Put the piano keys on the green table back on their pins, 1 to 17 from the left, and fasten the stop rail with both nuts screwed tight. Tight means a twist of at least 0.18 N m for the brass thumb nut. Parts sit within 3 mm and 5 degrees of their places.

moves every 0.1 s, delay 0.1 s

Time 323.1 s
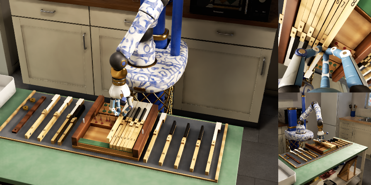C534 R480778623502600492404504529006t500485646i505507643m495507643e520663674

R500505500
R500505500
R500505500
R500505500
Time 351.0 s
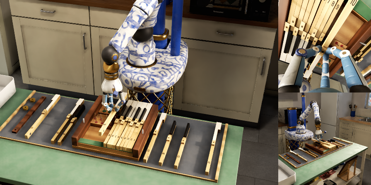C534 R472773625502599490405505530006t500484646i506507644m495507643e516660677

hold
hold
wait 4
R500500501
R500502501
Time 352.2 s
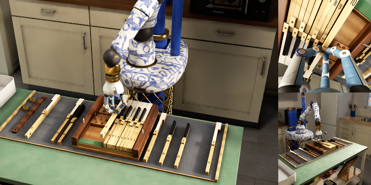C534 R473775625502599490405505530006t500484646i506507644m495507643e516661675

R500505500
R500505500
R500506500
R500506500
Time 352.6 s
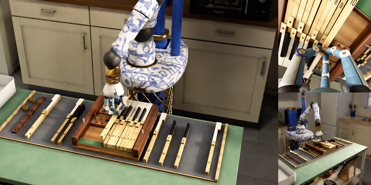C534 R473777625502599489405505530006t500484646i506507644m495507643e516661674

R500505500
R500505500t500523487
R500505500
R500505500
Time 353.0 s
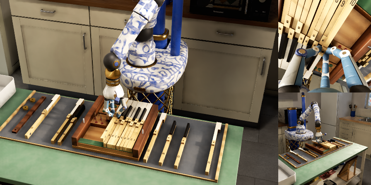C534 R473780625502599490405505530006t500484646i506507644m495507643e515663673

R500504500
hold
hold
hold
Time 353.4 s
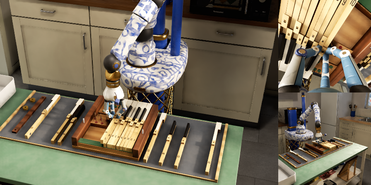C534 R473782625502599490405505530006t500484646i506507644m495507643e515663672

Rt500512494i489492492m511492492
Rt500501500i499500500m501500500
Rt500499500i501500500m499500500
Rt500499500i501500500m499500500
Rt500498499i501500499m498500499
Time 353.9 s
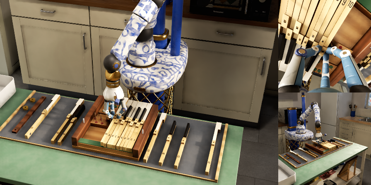C534 R473782625502599489405505530010t500482647i508508645m494508644e515663672

Rt500498499i502501499m498501499
Rt500493500i509503501m490504501
Rt500492500i511504502m487504502
Rt500491500i509503502m490502502
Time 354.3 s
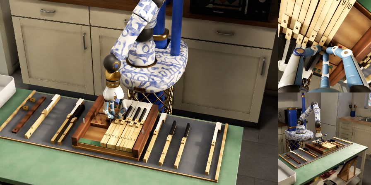C534 R473781625502599489405505530019t500480645i513510645m488511644e515663672

Rt500492501
R501496500t500492502i504500501m498500501
R502489500t500493503i504500501
R510483496t500500502i500498501m501498501
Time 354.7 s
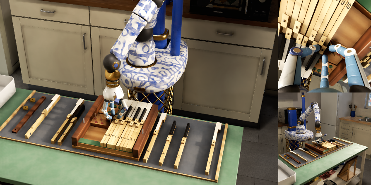C534 R473780625502599489405505530031t500474645i519512646m481512646e515662673

R523479490501500500500
R536483485t500506499e525499509
R547491481502499500500t500501500m501500500e530505505
R553498478502499500500t500505498i494497497m506497497
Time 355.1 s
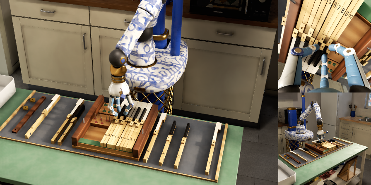C534 R481773621502599490405505530029t500476647i518510647m481510647e521661677

R554500477502500500500t500502500i499500500m501500500
R554500478503500500500t500502499i497498499m503498499
R554500478503499500500t500505498i493496497m507496497
R554500478503499500500t500499500i501500500m499500500
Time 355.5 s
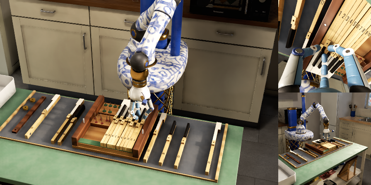C534 R506773611501600495404503529021t500479646i515509646m485509646e536667676

R554500478t500502500i498499499m502499499
R554500478502500500500t500498502i506503503m495503503
R554499478502500500500m496503502e521523493
R551504479502499499500t500499501e519526491
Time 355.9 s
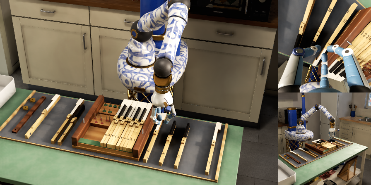C534 R529773602500600499404501529020t500480646i515509646m485508646e545676674

R544512482501499499500
R531521487501500499500
R516527493
R504526498
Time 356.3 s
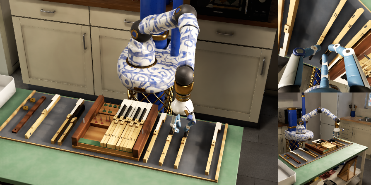C534 R545779596501600502404500528025t500479647i518510647m483510647e550686669

R500520500
R499512500
hold
hold
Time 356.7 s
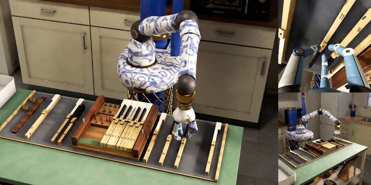C534 R545786595501600501404501528025t500479647i518510647m482510647e550688668

hold
hold
hold
R500503500
R500507500
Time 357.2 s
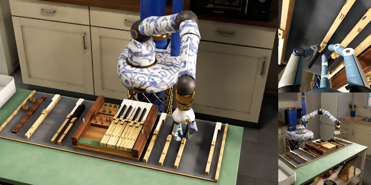C534 R545786595501600501404501528025t500479647i518510647m482510647e550688668

R500511500
R500512500
R500510500
R500507500
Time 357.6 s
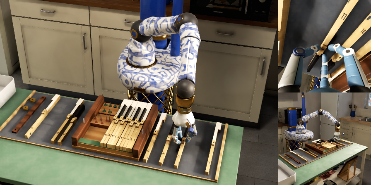C534 R545791595501600501404501528025t500479647i518510647m482510647e551690667

hold
hold
Rt500503500i497499500m502498500
Rt500505500i495497500m504497500
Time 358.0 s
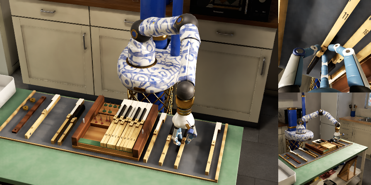C534 R545792595501600501404501529025t500480647i518510647m483510647e551691667

Rt500505500i495497500m504497500
Rt500501500i495497500m505497500
Rt500505497i493496496m506497497
Rt500515492i482489488m517490489
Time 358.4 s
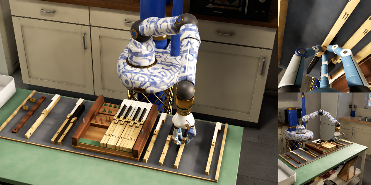C534 R545792595501600501404501528017t500482647i513508648m487508647e551691667

Rt500524486i475484480m524485481
Rt500526485i478483482m522484482
Rt500526484i482483484m521485482
R500497500t500525485i479484481
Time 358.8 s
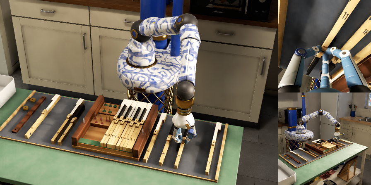C534 R545792595501600501404501528006t500484646i505507643m494507643e551691667

R500494500t500524486
R500489500
R500485500
R500482500
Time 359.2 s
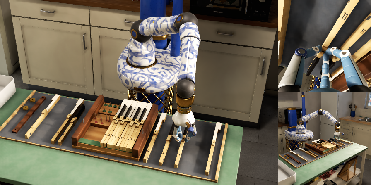C534 R545788595501600501404501529006t500484646i505507643m495507643e550689668

R500483500
R500489500
R500494500
hold
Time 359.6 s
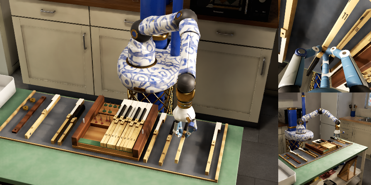C534 R545784595501600501404501528006t500484646i505507643m495507643e550687669

hold
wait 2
R499492501
R496484502
R487474504499501500500
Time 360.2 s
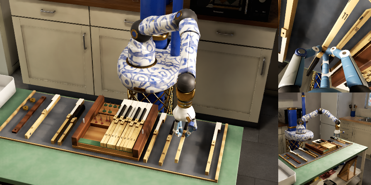C534 R545782595501600501404501528006t500484646i505507643m495507643e550686669

R477470507e493478512
R464473512499500500500e489475512
R454481515498500500500e484475510
R447490516e481478507
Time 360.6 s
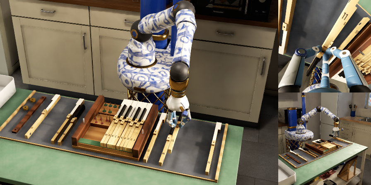C534 R534771599502600499404502529006t500484646i505507643m495507643e544675674

R446496517499500500500e479482504
R446499517498500500500e478484502
R446499518498500500500e477485502
R446499518498500500500e476487500
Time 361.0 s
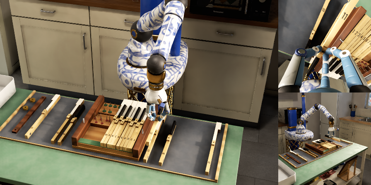C534 R512769606502600496404504529006t500484646i505507643m495507643e535667676

R446500517498500500500e475489499
R446500517e474491498
R447500517499500500500e474493497
R450501516498500500500e475496496
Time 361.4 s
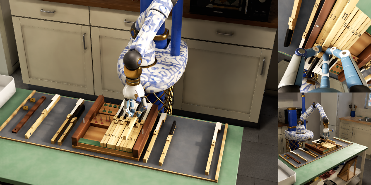C534 R490769613503600493404505529006t500484646i505507643m495507643e524663675

R454503515
R463505513499501500500
R471507509
R481508506500500500500
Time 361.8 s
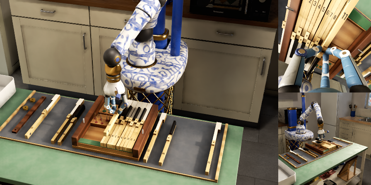C534 R474771618504600491404506529006t500484646i505507643m495507643e517663674

R490508503
R496505501
hold
hold
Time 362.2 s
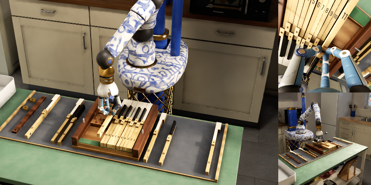C534 R468774620504600491404506529006t500484646i505507643m495507643e514664671

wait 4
R500500501
R500501501499500501500
R501502501499500502500
R501502501
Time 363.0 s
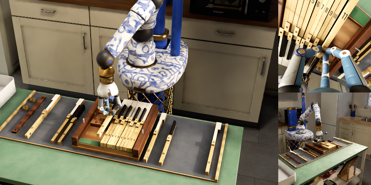C534 R468774620503600490404506529006t500484646i505507643m495507643e514664672

R501503500499501501500
R500504500
R500505500
R500505500
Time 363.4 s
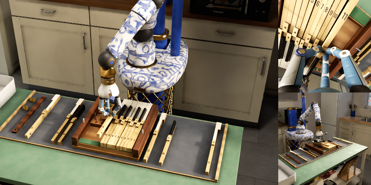C534 R468775620502599490405505530006t500484646i505507643m495507643e514664672

R500505500
R500505500
R500506500
R500506500
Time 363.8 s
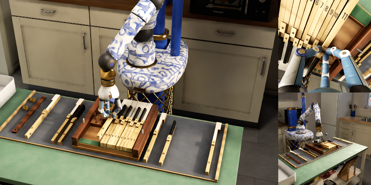C534 R468778620502599490405505530006t500484646i505507643m495507643e514665670

R500505500
R500505500
R500505500
R500506500
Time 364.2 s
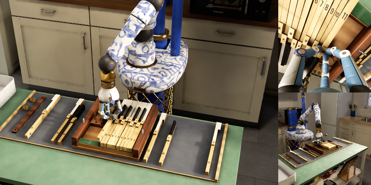C534 R468780620502599490405505530006t500484646i505507643m495507643e513666669

R500504500
hold
R500500501
hold
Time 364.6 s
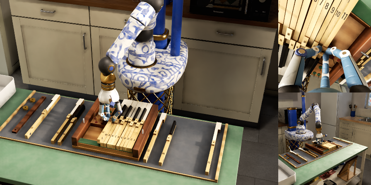C534 R468782620502599490405505530006t500484646i505507643m495507643e513667668

hold
Rt500513494i488491492m511492492
Rt500501500i499500500m501500500
Rt500499500i501500500m499500500
R500500500t500499500i501501500m499501500
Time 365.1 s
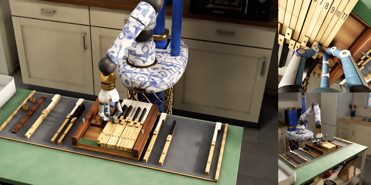C534 R468782620502599490405505530009t500483647i506508644m494508643e513667668

Rt500499499i501500499m499500499
Rt500498499i502501499m498501499
Rt500493500i509503501m491503502
Rt500492500i512504502m487503503
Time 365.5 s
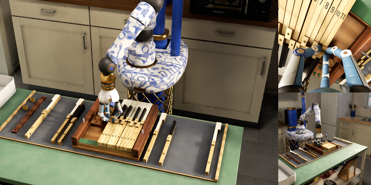C534 R468782620502599490405505530013t500481645i509509644m492509643e513667668

Rt500491501i510503502m490502503
Rt500491502i505501502m490502503
R502497501t500491503i502500501m490503503
R504491500t500491503m489503504
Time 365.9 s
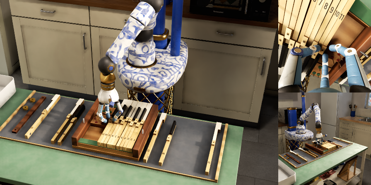C534 R468782620501599489405505530026t500478644i520512646m486510644e513666669

R513484498501500500500t500500502i498498500m496500502
R526480494m500497501
R539482491501500500500t500506500
R548490488501500500500t500505498i494497498m507496497e529499509
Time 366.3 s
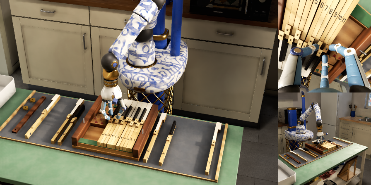C534 R473776619501600490405504530030t500475647i519511646m480512647e517664672

R552497486502500500500t500513494i484491492m517490491e531504506
R555500485t500501500i501500500m500501500e530507505
R554499486i506503503m495503503
R554499486501499500500i509505504
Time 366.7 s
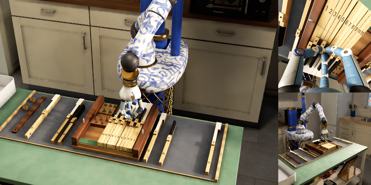C534 R497774613501600492405503530013t500483645i512507644m488507644e532665676

R554500486502499500500
R554500486502500500500
R554500486502500499500
R555500486
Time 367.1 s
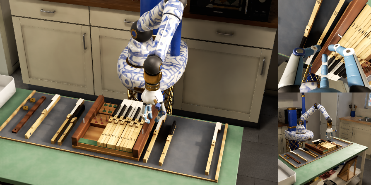C534 R516773608500600495404502529025t500480646i518510646m483510647e540669677

R555500486501500499500e523517500
R554500487501500500500
R554500487501500500500
R554500486501500499500
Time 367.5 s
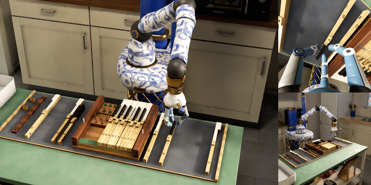C534 R539773602500600497404501530025t500480646i518510646m483510647e549676677

R554500486501500499500
R554500486501500499500
R550505487
R544513489501499499500
